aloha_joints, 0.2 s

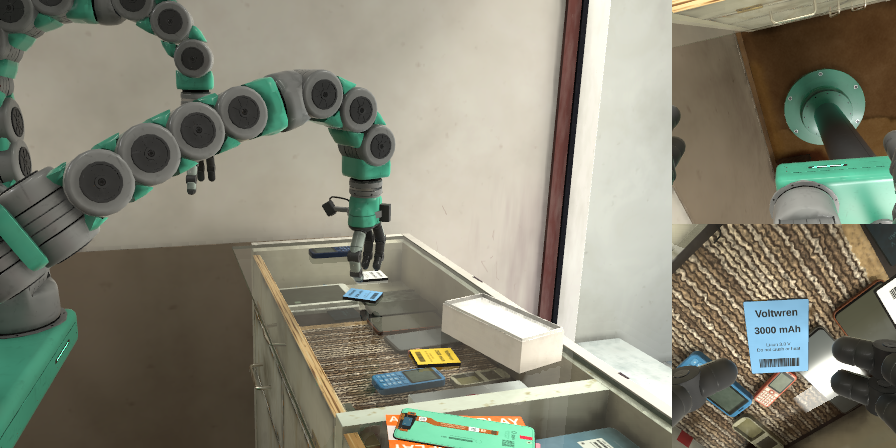R joints -1 19 -12 4 13 34 -37, 727 36 998, 2 1 -100, 48 88 2, 57, tips 0 -37 136, 12 36 137, -12 36 137. L joints 0 -1 3 24 -5 30 83, 420 235 1141, 0 0 -100, -14 -99 0, 126, tips 0 75 145, 12 -74 147, -12 -74 147. Camera 503 -1065 1361, 15 96 -24, 99 -15 1
[-0.005, -0.024, 0.048, 0.415, -0.096, 0.518, 1.443, 1.00, 0.000, 0.075, 0.145, 0.012, -0.074, 0.147, -0.012, -0.074, 0.147, -0.012, 0.332, -0.207, 0.070, 0.234, 0.599, -0.650, 0.45, 0.000, -0.037, 0.136, 0.012, 0.036, 0.137, -0.012, 0.036, 0.137]

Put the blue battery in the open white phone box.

[-0.005, -0.024, 0.048, 0.415, -0.096, 0.518, 1.443, 1.00, 0.000, 0.075, 0.145, 0.012, -0.074, 0.147, -0.012, -0.074, 0.147, -0.015, 0.334, -0.207, 0.069, 0.234, 0.601, -0.645, 0.45, 0.000, -0.037, 0.135, 0.012, 0.037, 0.137, -0.012, 0.037, 0.137]
